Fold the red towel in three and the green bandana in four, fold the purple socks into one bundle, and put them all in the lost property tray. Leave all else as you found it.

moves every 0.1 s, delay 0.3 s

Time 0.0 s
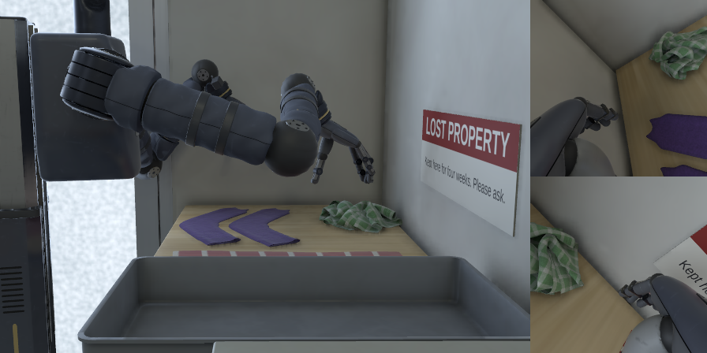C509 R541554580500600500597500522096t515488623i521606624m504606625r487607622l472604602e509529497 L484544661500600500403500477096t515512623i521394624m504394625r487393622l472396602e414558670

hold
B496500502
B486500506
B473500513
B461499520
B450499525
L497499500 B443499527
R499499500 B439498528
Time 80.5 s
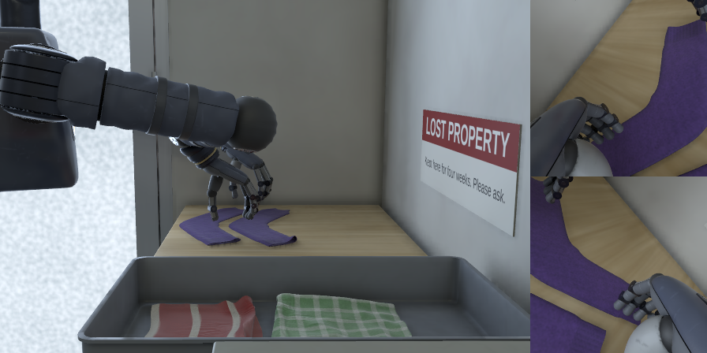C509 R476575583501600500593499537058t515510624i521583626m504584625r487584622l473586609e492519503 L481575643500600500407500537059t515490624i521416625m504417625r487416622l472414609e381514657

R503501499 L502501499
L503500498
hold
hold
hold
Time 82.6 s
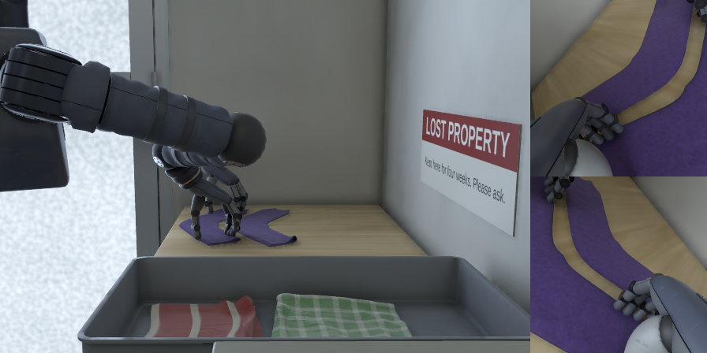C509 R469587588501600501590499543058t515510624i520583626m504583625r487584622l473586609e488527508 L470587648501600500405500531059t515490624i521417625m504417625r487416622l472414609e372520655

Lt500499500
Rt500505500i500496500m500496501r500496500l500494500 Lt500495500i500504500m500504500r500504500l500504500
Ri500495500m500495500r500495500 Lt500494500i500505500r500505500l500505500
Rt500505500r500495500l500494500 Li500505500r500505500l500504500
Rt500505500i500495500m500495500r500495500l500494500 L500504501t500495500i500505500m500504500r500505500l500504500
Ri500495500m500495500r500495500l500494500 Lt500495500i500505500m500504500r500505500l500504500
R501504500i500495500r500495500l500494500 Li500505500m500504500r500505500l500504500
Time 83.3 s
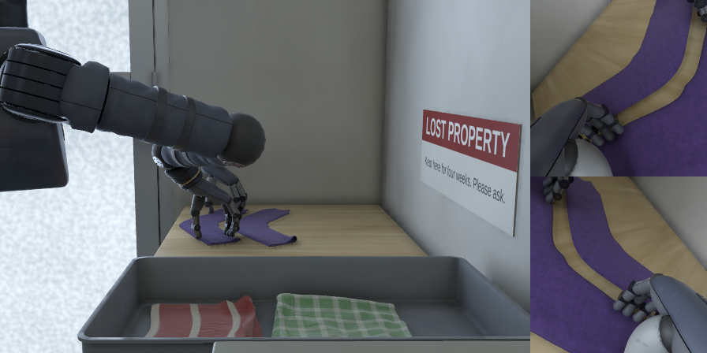C509 R469587588501600501590499543054t515512624i521581626m504582625r487581622l473581609e488527508 L470587648501600500405501531054t515488624i521419625m504420625r487419622l472418609e372520655

Rt500505500i500495500m500495500r500495500l500494500 Lt500496500i500505500m500504500r500505500l500504500
Ri500494500m500496500r500495500l500494500 Lt500496500i500505500m500504500r500505500l500504500
Rt500505500i500494500m500496500r500495500l500495500 Lt500496500i500505500m500504500r500505500l500505500
Rt500505500i500494500m500496500r500495500l500495500 Lt500496500i500505500m500504501r500505500l500505500
Rt500506500i500494500m500496501r500495500l500496500 Lt500496500i500505500m500504501r500505500l500505500
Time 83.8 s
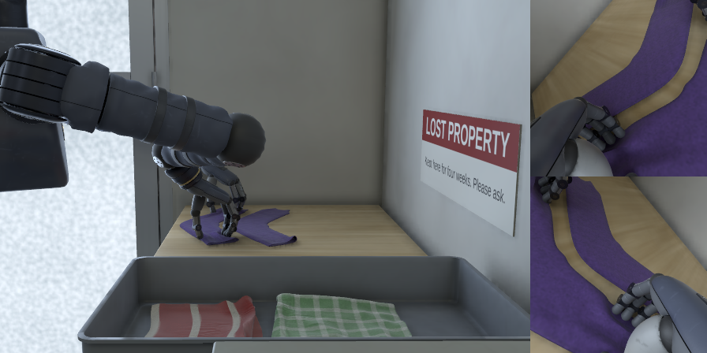C509 R469587588501600501590499543043t515516624i521574626m504574625r487572622l473571609e488527508 L471587648501600500405501531042t515483624i521426625m504426625r487428622l472425609e372520655

Ri500494500m500496501r500495500l500496500 Lt500496500i500505500m500504500r500505500l500505500
Rt501506500i500493500m500495500r500495500l500496500 Lt500496500i500505500m500505500r500505500l500505500
Rt501506500i500493500m500494500r500495500l500496500 Lt500495500i500505500m500505500r500505500l501506500
Rt500506500i500493500m500495500r500495500l500496500 Lt500495500i500505500m500504500r500505500l501506500
Rt500506500i500493500m500495500r500495500l500496500 Lt500495500i500505500m500505500r500505500l500506500
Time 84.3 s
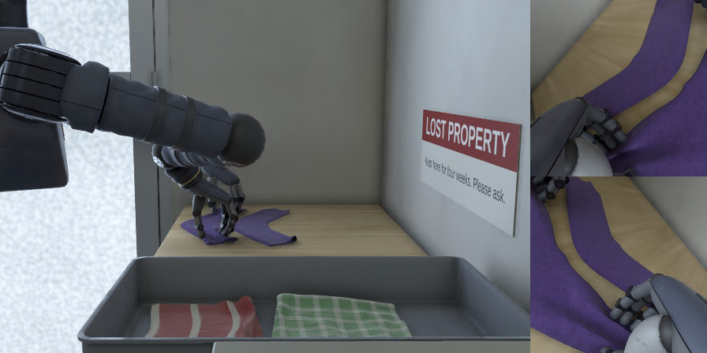C509 R469587588501600501590499543031t515521625i521566626m504568626r487564622l472564609e488527508 L471587648501600500405501531031t515478624i521432625m504432625r487436622l472433609e372520655

Rt500507500i500493500m500494500r500495500l500496500 Lt500495500i500505500m500504500r500505500l500505500
Rt500507500i500493500m500495500r500494500l500496500 Lt500495500i500506500m500504500r500505500l500506500
Rt500507500i500492499m499494500r500494500l500496500 Lt500494500i500506500m500504500r500506500l500506500
Rt500507500i500492498m499494500r500494500l500495500 Lt500494500i500506500m500504500r500506500l500506500
Rt500508499i500493498m500494499r500494500l500495500 Lt500494500i500506500m500504500r500506500l500506500
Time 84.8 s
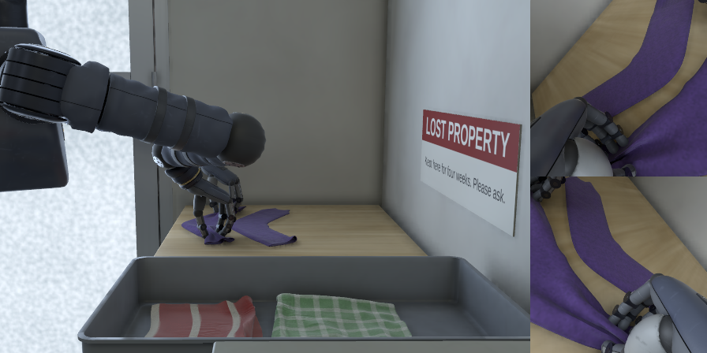C509 R469587588501600501590499543015t515528625i521557626m505560626r487557622l472558609e488527508 L471587648501600500405501531020t515473624i521438626m504439625r487443622l472441609e372520655

Rt500503499m500494499l501495500 Lt500494499i500507499m500505500r500505500
Rm500494500 Lt500494500i500507499m500505500
Rm500494500 Lt500494500i500506499m500505500
Rt501511497i500495498m501499498 Li500505498m500505500
Rt502523493i499489496m501497497 Lt500498499m500505500
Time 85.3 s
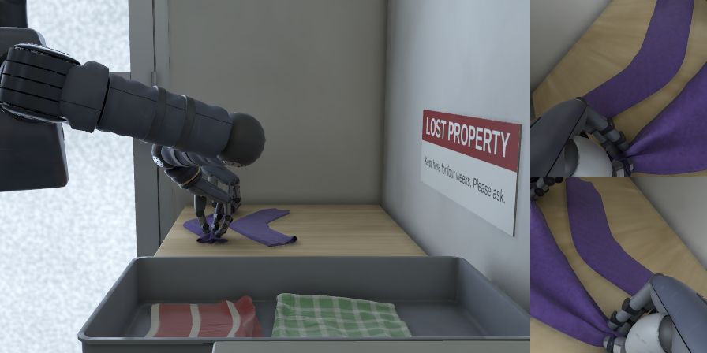C509 R469587588500600501590499543003t515533625i521551626m504552626r487548622l472550609e488527508 L471587648501600500405501531005t515465625i521447626m504445625r487451622l472450610e372520655

Rt503533487i498484493m501494496 Lt500490497i499505498m500502499
Rt504534486i497482492 Lt502478492i499511496m501504497
Lt503468487i498516494m501506496
Rt504534485m500491495 Lt504466485i498518492m501508496
R501503500 L499503500
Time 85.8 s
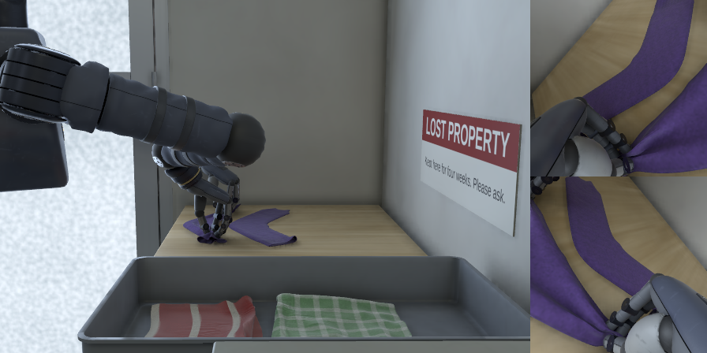C509 R469587588500600501590499543001t515534625i521550625m504551625r487547622l473549609e488527508 L471587648501600500405500531000t515464625i521449625m504450625r487453622l472451610e372520655

R501495500e502493501 L499495500
R502484500m502491496 L500485501
R504471500i497481491 L503472501i498519492
R508465499 L508466499t504467484e505484502
R519472497i497481491 L518472498e516487500
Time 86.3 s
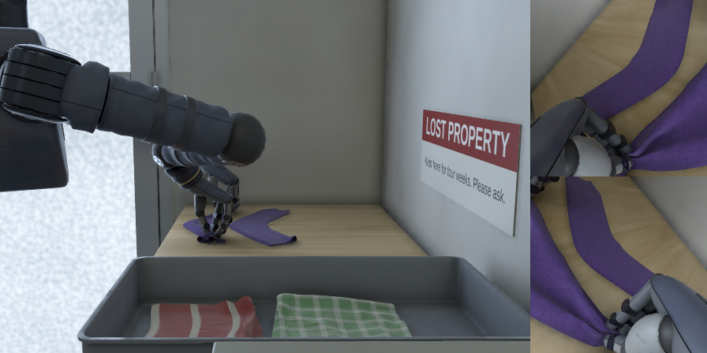C509 R469586588500600500590500543001t515535625i522550625m503551625r487547622l473549609e489524508 L470586648500600500405500531000t515462625i521449626m505450625r487453622l472451610e371519655

R531483497m500490495 L529482497m500508496e527496496
R539492497 L535492497
R541497497 L537498497
R541500497 L536501497
R540502497e505495486 L535501497
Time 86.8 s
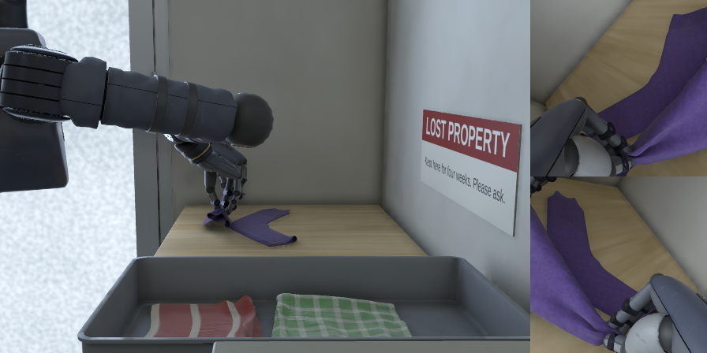C509 R477573587501600500590499543001t515535625i521550626m504551626r487547622l473549609e492517504 L478573648500600500405500531000t515463625i521450626m505450625r487453622l472451610e377514655

R536509497 L532508497
R529516497 L527516497
R516523498 L515523499
R504525499 L504526500
R497523500 L498523500
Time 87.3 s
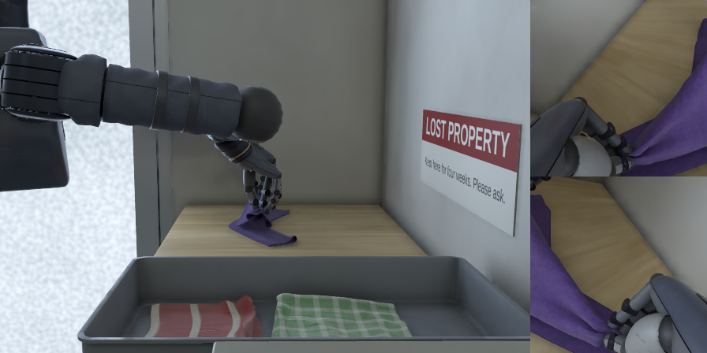C509 R499573586500600500590500543000t515535625i522550626m503551626r487547622l473549609e495515496 L497574646500600500405500531000t514463625i521450626m504450625r487453622l472451610e397517648

R497518500 L497518500
R498511499 L498510500
Le500498501
R500500500
hold
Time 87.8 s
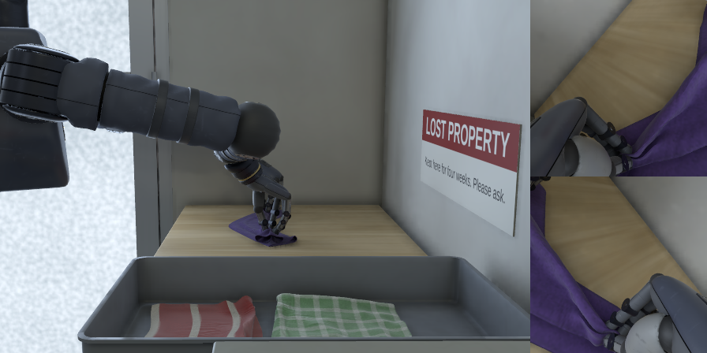C509 R502585585500600500590500543000t515535625i522550626m503550626r487547622l473549609e494522496 L500586646500600500405500531000t514463625i521450626m504450625r487453622l472451610e401523644

hold
hold
Rt503531486i498483492m502493496r500502500l499502501 L500500500t504469486i498516493m500506497r500498500l500499500
Rt501511496i500503500m501508500r499512502l496511503 Lt502488495i500496501m499493500r499489501l497490502
R500499500t500482501i501527503m500530502r499529502l496528503 L500499500t500514500i500478502m499473502r499472502l497474502
R500497500t500469500i501533500m500532501r498535500l501535499 L500497500t500527500i500469500m500470501r498469500l499469500
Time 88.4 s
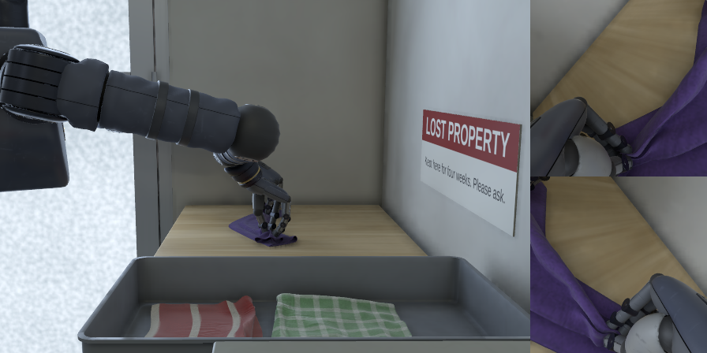C509 R502586585500600500590499543000t515535625i522550626m503550626r487547622l473549609e494523496 L500586646500600500405500531000t514463625i521450626m504450625r487453622l472451610e401523645

R500488500t500466500i499527499m500523499r501524499l503527497e502491501 L501488500t500533500i499471497m501480499r501479499l502477498
R499478501t500482499i499515497m501513498e503485501 L500477500t500518499i499484497m501488498l502488498
R497475508500498500500t500494499i500507498r502507498l501507498 L497468500i499494499m500495499r502494499l502494499
R493478516500495500500m500504499l501503499 L494467500i500499501
R493486517500490500500i500502500r500504499 L495475500m500499500
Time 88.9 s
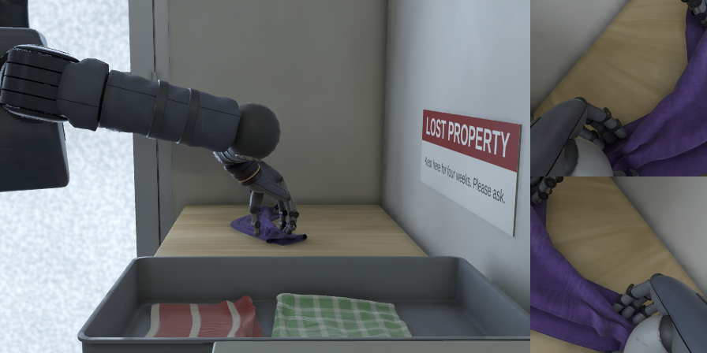C509 R502583585501600500590499543062t515507625i521584627m504584626r486584623l471587610e494519496 L500583646500600500405500531054t515488625i521418625m504420626r486420622l471418610e401520646

R495493514500485500500m500501500 L496485500i500501500
R496497512500483500500 L497490499
R496498512500483500500 L497490500
R494499513500483500500 L496489500
R494500515500482500500e500495503 L495489500
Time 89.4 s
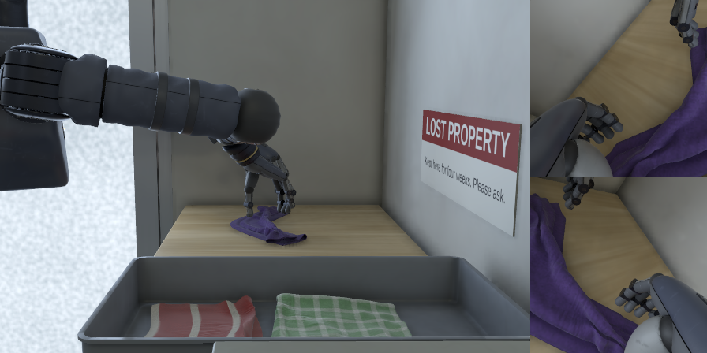C509 R499574593500600500581500558070t515504624i521590625m504589625r487590622l472591609e494516499 L498570646500600500405500531061t515491624i521416625m504416625r488416622l472414610e397515648

R493500516500482500500 L494489500
R493500517501483500500 L494489500
R493500517501483500500 L495488500
R493501517500483500500 L495488499e495491503
R493500518500483500500 L495489500
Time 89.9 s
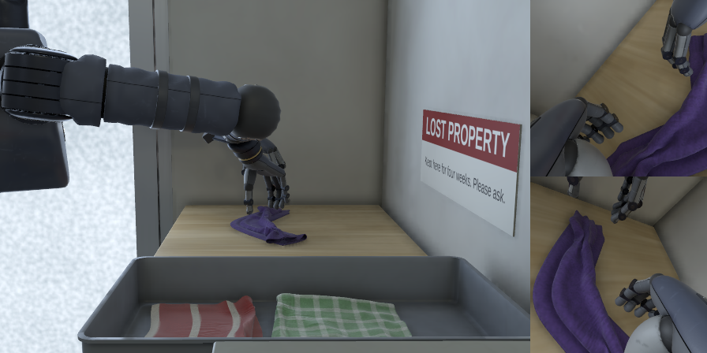C509 R496574600500600500560500580070t515504624i521590625m504590625r487590622l472591609e494514501 L496565646500600500405500531060t515491624i521416625m504416625r488416622l472414610e395513650

R493500518500483500500 L494489500
R493501517500483500500 L494489500
R494501516500484500500 L495489500
R494501514500486500500 L496491500
R495501511500489500500 L497492500
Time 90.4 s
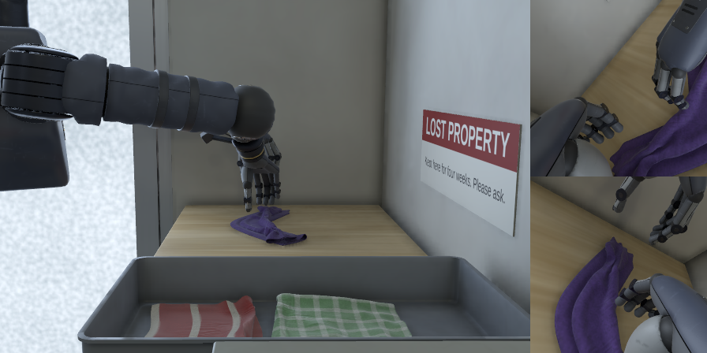C509 R493574609500600500532500595070t515504624i521590625m504590625r487590622l472591609e491515507 L493558646500600500405500531060t515491624i521416625m504416625r488416622l472414610e392509651

R496500509500491500500 L497494500
R497499507501492500500 L498495499
R499500504 L499497500
R500500501500499500500
R499500500
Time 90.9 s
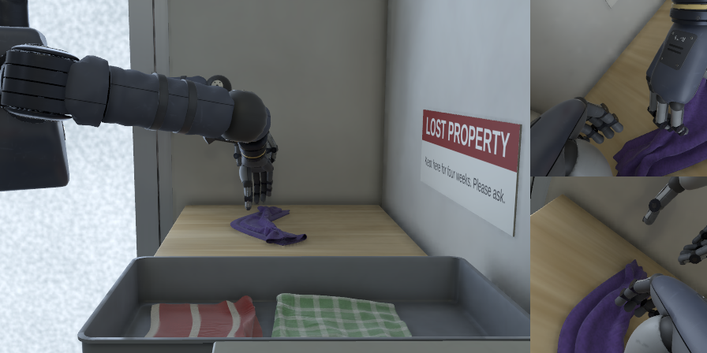C509 R490575617500600500508500600070t515504624i521590625m504590625r487590622l472591609e488517513 L491554646500600500405500531060t515491624i521416625m504416625r488416622l472414610e389508652

hold
R500502500 L499500499
R501511501
R502521502 L500500500
R502523502e495510505
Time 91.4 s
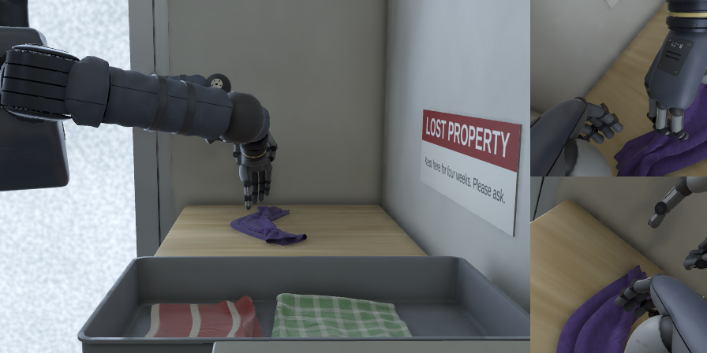C509 R489575618500600500504500600070t515504624i521590625m504590625r487590622l472591609e487517514 L490553646500600500405500531060t515491624i521416625m504416625r488416622l472414610e389507652

R502520502e496507505
R500516502
R500512501
R501508500
R500506499
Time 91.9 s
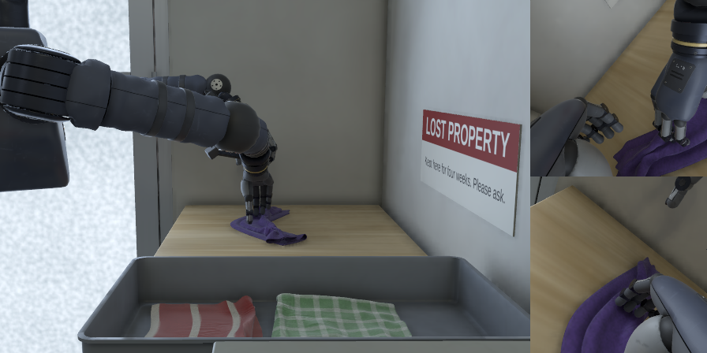C509 R490585619500600500504500600070t515504624i521590625m504590625r487590622l472591609e485522516 L490553646500600500405500531060t515491624i521416625m504416625r488416622l472414610e389508653

Rt500501500
hold
hold
hold
Rt500502501m499501501
Rt500506501i500496500m500496501r500496500l500496501
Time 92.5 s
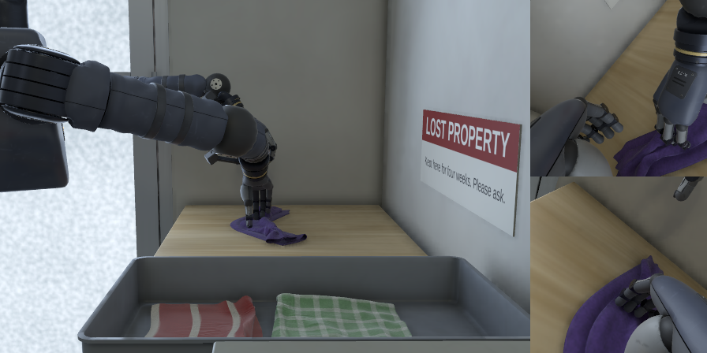C509 R490587619500600501504499600071t515503624i521589625m504589625r487590622l472591609e484524517 L490553646500600500405500531060t515491624i521416625m504416625r488416622l472414610e389508652

Rt500506500i500495500m500495500r500495500l500495501
R501505499t500504500m500495500r500495500l500495500
Rt500504500i500495500m500495500r500495500l500496500
Rt500505500i500495500m500495500r500495500l500496500
Ri500495500m500495500r500495500l500496500
Rt500505500i500495500m500495500r500495500l500496500
Rt500505500i500495500m500495500r500495500l500496500
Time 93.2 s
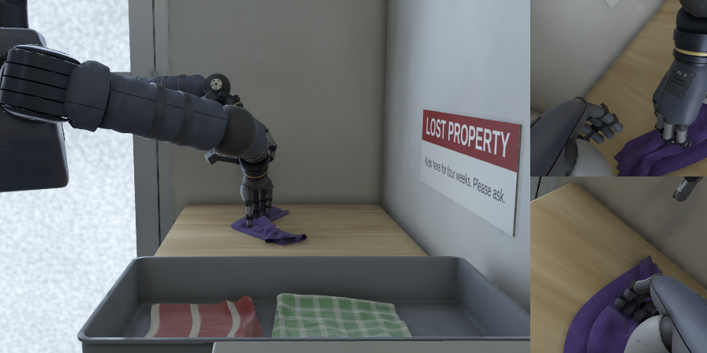C509 R490587619500600500504499600064t515506624i521585625m504585625r487584622l473584609e484524517 L490553646500600500405500531060t515491624i521416625m504416625r488416622l472414610e389508652

Rt500505500i500495500m500495500r500495500l500496500
Rt500506500i500495500m500495500r500495500l500496500
Ri500495500m500496500r500495500l500496500
Rt501506500i500495500m500496500r500495500l500496500
Rt501506500i500495500m500496500r500495500l500496500
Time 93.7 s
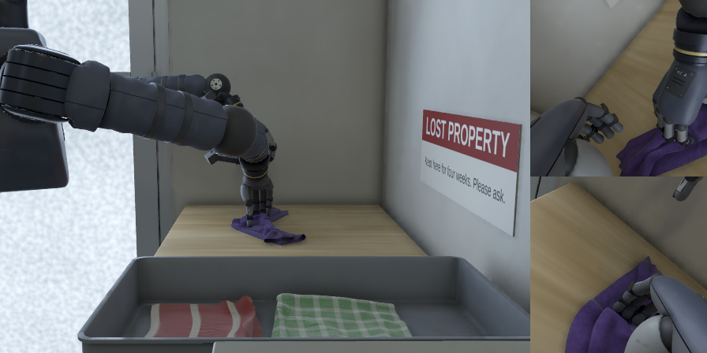C509 R490587619500600500504500600054t514509624i521579625m504578625r487576622l472578609e484524517 L490553646500600500405500531060t515491624i521416625m504416625r488416622l472414610e389508653

Rt501506500i500495500m500496500r500495500l500495500
Rt500506500i500495500m500496501r500495500l500495500
Rt500506500i500495500m500496501r500495500l500495500
Rt500506500i501495500m500496500r500495500l500494500
Rt501506500i501494500m500495500r500495500l500494500
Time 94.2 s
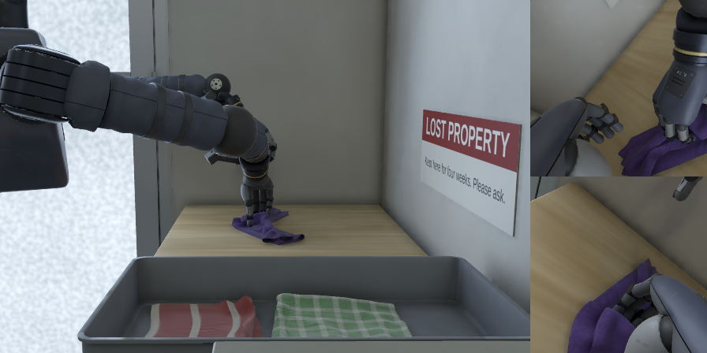C509 R490587619500600500504500600043t515513624i521572625m504571625r487567622l472570609e484523517 L490553646500600500405500531060t515491624i521416625m504416625r488416622l472414610e389508652

Rt501507500i500494500m500495500r500495500l500494500
Rt501507500i500494500m500495500r500494500l500494500
Rt500507500i500494500m500495500r500494500l500494500
Rt500507500i500494500m500495500r500494500l500494500
Rt500508499i500493499m500495500r500494500l501494500
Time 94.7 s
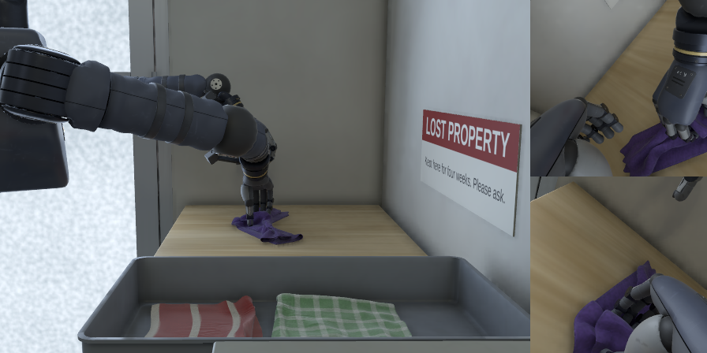C509 R490587619500600500504500600030t515519625i521564626m504564625r487560622l472561610e484523517 L490553646500600500405500531060t515491624i521416625m504416625r488416622l472414610e389508652

Rt500508499i500493499m500495500r500494499l501494500
Rt501508500i500494500m500496500r500494499l500495500
Rt501507500i500495500m500496500
Rt501508500i500494500m500496501
Rt501504499i500493498m500496500
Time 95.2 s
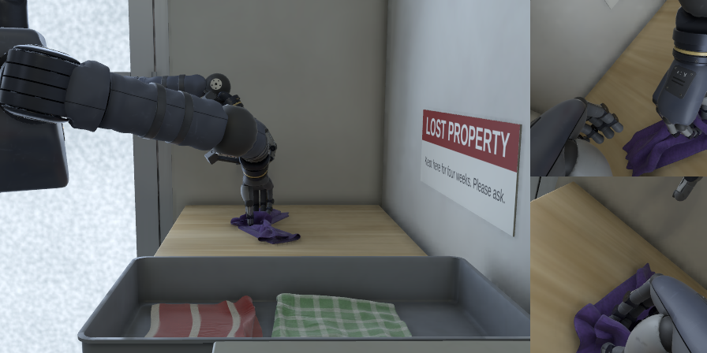C509 R490587619500600500504500600014t514526624i521555625m504556625r487550622l472551610e484523517 L490553646500600500405500531060t515491624i521416625m504416625r488416622l472414610e389508652

Rm500495500
Rm500494500
Rt502516496i499495498m500498498
Rt503528492i498490496m500497497
R500504498t504536486i498485493m500494495
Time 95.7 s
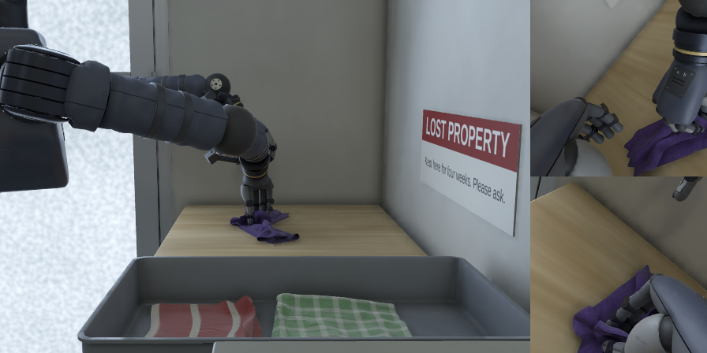C509 R490587619500600500504500600008t514527625i522550625m504550626r487548621l472549610e484523517 L490553646500600500405500531060t515491624i521416625m504416625r488416622l472414610e389508653

R500494498t504533487
R501482497t505533486i499483492m501492496
R502466496
R501454495i499482492m502491496
R500448495e509471493
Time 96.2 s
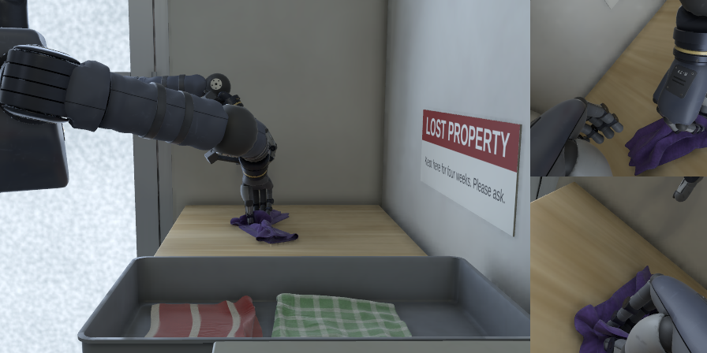C509 R490586619500600500504500600004t514532625i520551625m503551625r487548622l472549610e485523517 L490553646500600500405500531060t515491624i521416625m504416625r488416622l472414610e389508652

R501447495e508468492
R503448492t504533486
R506450488i498482492
R511453481500502500500
R517460473500504500500t504534486m500490495
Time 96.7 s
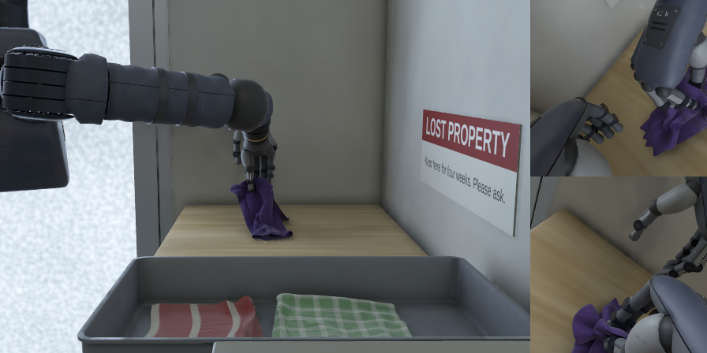C509 R491562617500600500504500600003t514532625i521550626m505551625r487548622l472549610e489510513 L490553646500600500405500531061t515491624i521416625m504416625r488416622l472414610e389508653

R522468465499505501500
R525475461499506501500e510484463
R527480459500507500500i497481491m501489495
R527481459500507500500
R527481459499506500500t505535485
